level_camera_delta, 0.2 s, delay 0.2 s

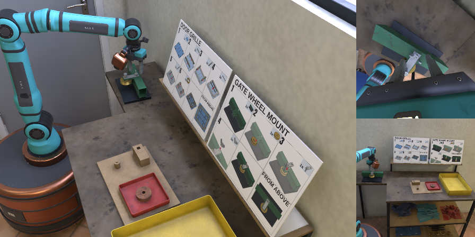R -212 1002 1556, 0 100 0, 91 0 -42, 52. Base. Camera 1123, 0 65 76, 100 0 0

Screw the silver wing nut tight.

R500418500500500500540 B500500500
